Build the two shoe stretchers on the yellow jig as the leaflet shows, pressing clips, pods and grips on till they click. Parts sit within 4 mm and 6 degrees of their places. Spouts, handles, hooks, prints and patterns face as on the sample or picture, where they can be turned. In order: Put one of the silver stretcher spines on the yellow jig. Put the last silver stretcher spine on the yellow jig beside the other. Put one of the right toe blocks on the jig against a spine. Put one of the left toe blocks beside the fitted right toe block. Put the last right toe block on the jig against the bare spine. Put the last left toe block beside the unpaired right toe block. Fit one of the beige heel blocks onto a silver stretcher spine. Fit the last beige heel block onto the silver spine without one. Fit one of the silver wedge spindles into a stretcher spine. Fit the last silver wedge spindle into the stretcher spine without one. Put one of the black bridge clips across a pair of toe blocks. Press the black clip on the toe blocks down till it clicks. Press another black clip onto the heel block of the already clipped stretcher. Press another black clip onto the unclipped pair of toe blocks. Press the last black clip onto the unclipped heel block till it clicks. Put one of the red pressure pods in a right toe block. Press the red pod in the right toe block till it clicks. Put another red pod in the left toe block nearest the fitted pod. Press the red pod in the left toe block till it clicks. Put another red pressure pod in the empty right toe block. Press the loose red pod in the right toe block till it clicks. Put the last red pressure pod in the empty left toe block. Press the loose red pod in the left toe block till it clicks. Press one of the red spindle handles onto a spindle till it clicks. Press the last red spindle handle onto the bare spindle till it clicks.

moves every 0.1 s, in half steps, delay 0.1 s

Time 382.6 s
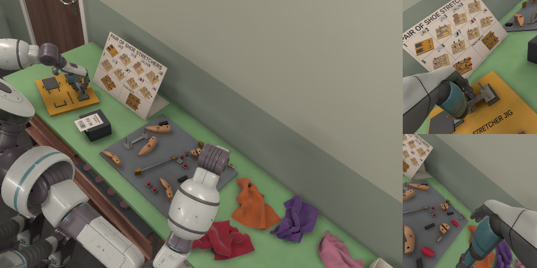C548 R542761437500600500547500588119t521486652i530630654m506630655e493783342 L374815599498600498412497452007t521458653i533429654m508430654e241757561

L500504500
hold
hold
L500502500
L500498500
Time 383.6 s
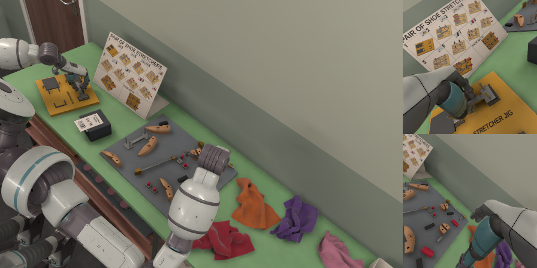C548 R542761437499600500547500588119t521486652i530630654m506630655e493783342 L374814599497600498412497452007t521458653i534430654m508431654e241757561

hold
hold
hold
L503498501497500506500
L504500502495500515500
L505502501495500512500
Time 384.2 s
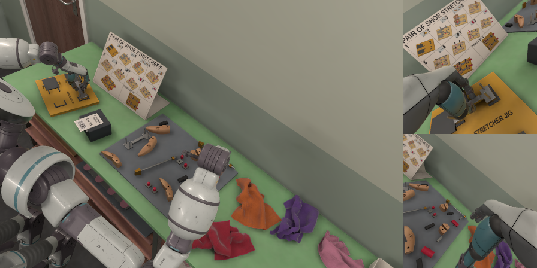C548 R542761437500600500547500588119t521486652i530630654m506630655e493783342 L374814599497600498413496452007t521458653i534430654m508431654e241757562

L503506501
L499508498
L499508498
L500506500
L500504500t502472489
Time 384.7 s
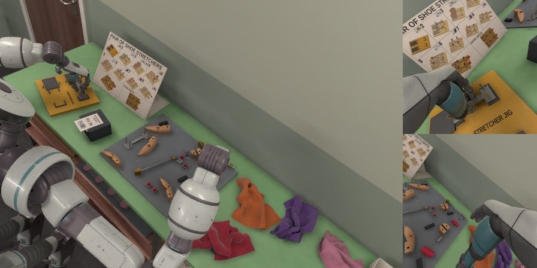C548 R542761437500600500547500588119t521486652i530630654m506630655e493783342 L375815599491599495413490452007t521458653i534430654m508431654e245756564

L500502500
hold
hold
L500504500t501485496i499507498m500506497
Lt501500500i500501500m500501500
Lt500501500i500499500m500499500
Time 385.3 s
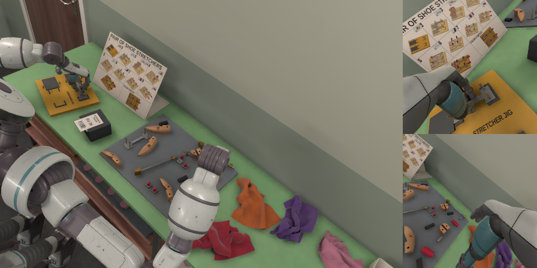C548 R542761437500600500547500588119t521486652i530630654m506630655e493783342 L375816599491599495413490452007t521458653i534430654m508431654e245757564

L500502500i500498500
Lt500499499m500498500
L500498500t500499499i500497500
L500494500t500503499i500493500m500495500
L500488500i500491500m500494500
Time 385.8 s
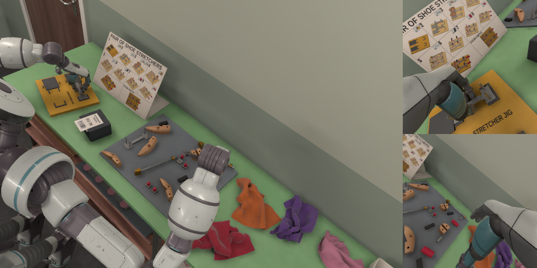C548 R542761437500600500547500588119t521486652i530630654m506630655e493783342 L375816599491599495413490452013t521461653i534428654m508428654e245757564

L500470500t500502500i500494501m501494500e503482501
L500452500i500498501
L500438500t500499500
L500436500
L501436502
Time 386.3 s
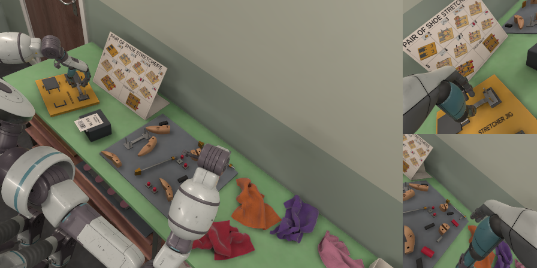C548 R542761437499600500547500588119t521486652i530630654m506630655e493783342 L375805599491599495413490452021t521463653i533422655m509422654e245753564

L500442500
L500452500
L502460499e505482501
L500472500e508482502
L500482500
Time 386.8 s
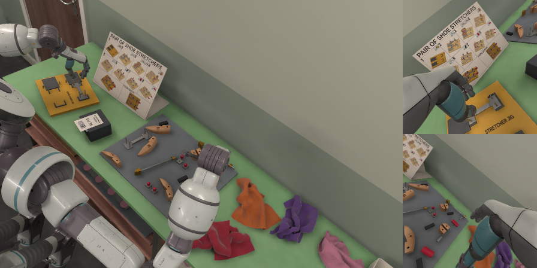C548 R542761437500600500547500588119t521486652i530630654m506630655e493783342 L375792599491599495413490452021t521463653i533422655m509422654e245749564

hold
hold
L500500500
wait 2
R500498500e498498501 L500496500e501502502
R500488500e501496506 L500488500e503510505
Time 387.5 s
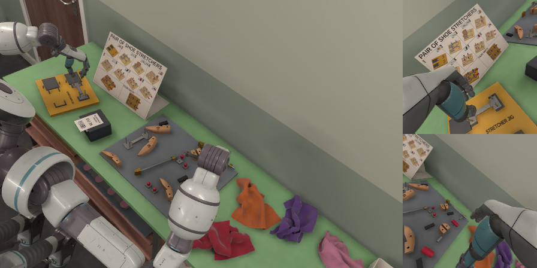C548 R542761437499600500547500588119t521486652i530630654m506630655e493783343 L375791599491599495413490452021t521463653i533422655m509422654e246747564

R499476498e503490510 L500476500e504510502
R499468498e504482511 L499468498e505506501
R500454500e506468510 L500454500e507490500
R500446500e507462512 L498448501e507486500
R499442498e509458511 L498442501e509480499
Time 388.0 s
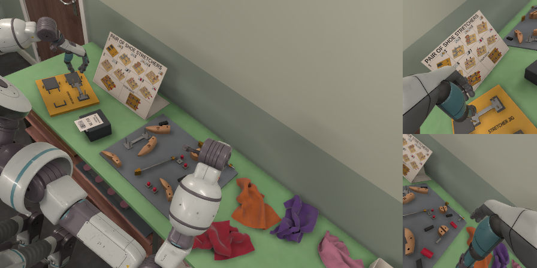C548 R542753437499600500547500588119t521486652i530630654m506630655e494779345 L375782599491599495413490452021t521463653i533422655m509422654e247748564

R500444500502500499500e505458509 L500442500e509476499
R500452500e503460505 L502450499e506472499
R500456500e503462505 L502456499e506472499
R500458500e503462505 L500458500e503472498
R500456500e503460505 L498456501e503472498
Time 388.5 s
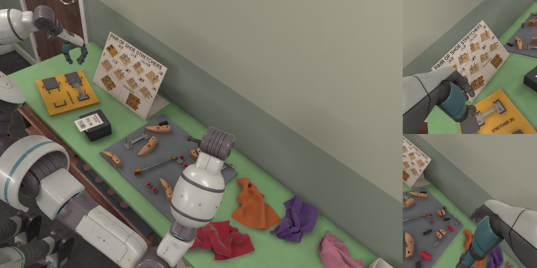C548 R542740437500600501547499588119t521486652i530630654m506630655e496769347 L375769599491599495413490452021t521463653i533422655m509422654e249742564

R500456500e502462503 L500458500502498499500e503470498
R500460500e502464503 L500460500e503472498
R500462500e502466503 L500460500e505472497
R500460500e500464504 L500460500e505470497
R500454500e500460504 L500456500e505466497
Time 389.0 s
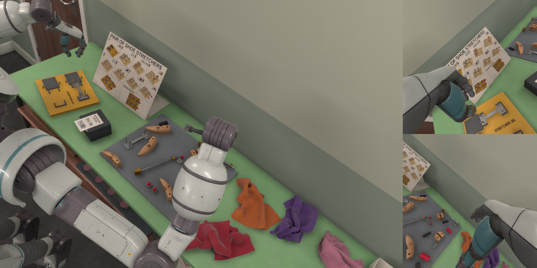C548 R542729437500600501547499588119t521486652i530630654m506630655e497759348 L375758599492600496413491451021t521463653i533422655m509422654e250735563

R500452500e502456503 L500452500e507462496
R499452498e502456503 L500450500e507462496
R499456498e500460504 L500456500e507466496
R500454500e500458504 L500456500e506464494
R501458502e499458503 L500460500e506464494
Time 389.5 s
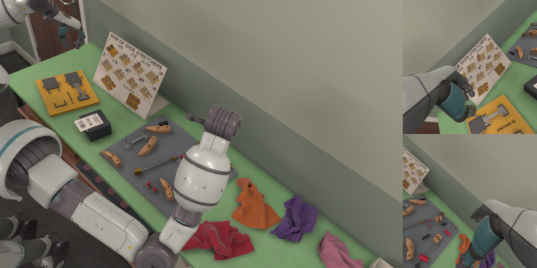C548 R542717437500600501547499588119t521486652i530630654m506630655e497749349 L375746599492600496413491451021t521463653i533422655m509422654e251726562

R501464502e499464503 L500466500e505468492
R500476500e496474505 L500478500e505476492
R501488502498500501500e497486506 L500492500498500501500e506490494
R501498502 L500502500e505502497
hold
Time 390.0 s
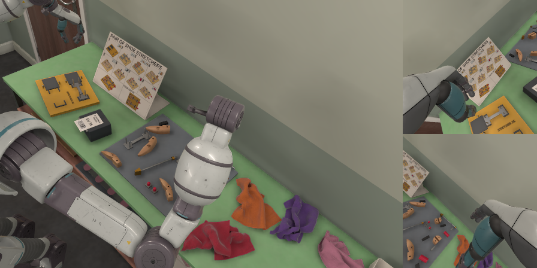C548 R542710437499600500547500588119t521486652i530630654m506630655e496741350 L375740599491599495413490451021t521463653i533422655m509422654e252719561

hold
hold
hold
L509500492t500501500i500498500m500498500
L522506482500498500500
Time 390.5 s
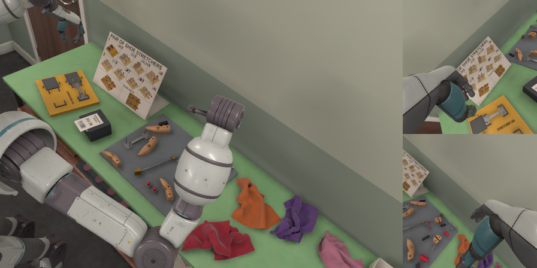C548 R542711437499600500547500588119t521486652i530630654m506630655e496741350 L375741599491599495413490451021t521463653i533422655m509422654e252720560

L536512470500490500500
L547514461500480500500
L560518448502470499500
L568520439502466499500
L576526432502462499500
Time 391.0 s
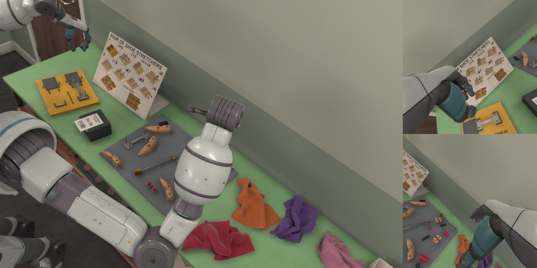C548 R542711437499600500547500588119t521486652i530630654m506630655e496741350 L386745589492600494422490438024t521464653i533420655m509420654e259721563

L579526430502460499500
L580528427502458499500
L580526427503458498500
L580526427503460501500
L582526426503460501500
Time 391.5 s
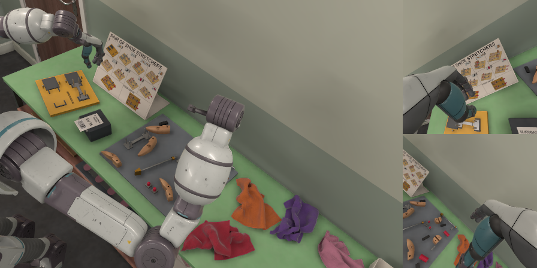C548 R542711437499600500547501588119t521486652i530630654m506630655e496741350 L406752571496600493449492414024t521464653i533420655m509420654e280724568

L583528428503460501500e622474509
L582530426502458499500e620438506
L580526427502458499500e624412501
L579530425503460501500e628414492
L579530430503460501500e637414480
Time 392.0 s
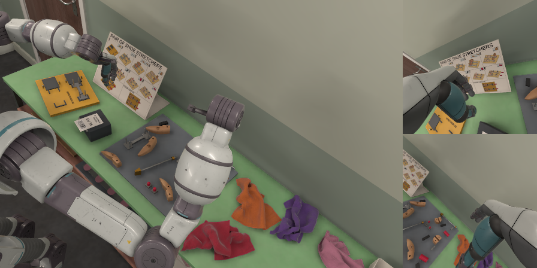C548 R542711437499600500547501588119t521486652i530630654m506630655e496741350 L426759553499600494483494402024t521464653i533420655m509420654e311716570

L579530430502458499500e637414468
L578538428502458499500e638422455
L577540429503460501500e639424444
L575546430503460501500e637434433
L571556435503458501500e629468431
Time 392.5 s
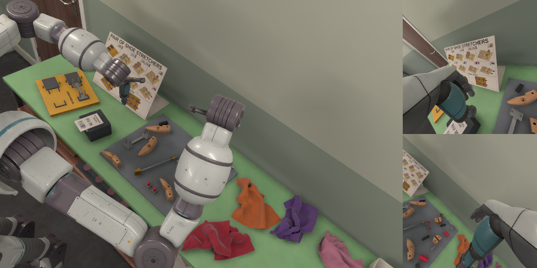C548 R542711437499600500547501588119t521486652i530630654m506630655e496741350 L446769535500600496518496402024t521464653i533420655m509420654e345695561

L566562442502458499500e609532440
L554578450500460500500e586614456
L535592465500462500500e560644467
L517602481501462502500e543622470
L506588494503466501500e527580475
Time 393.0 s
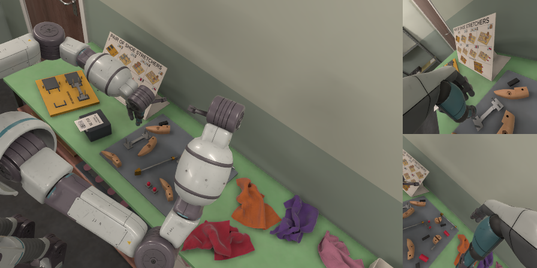C548 R542711437499600500547501588119t521486652i530630654m506630655e496741350 L459788522500600497552497415024t521464653i533420655m509420654e371708547

L501574495503474501500
L499556498502486499500
L499540498502494499500e500540493
L498520501e496532498
hold
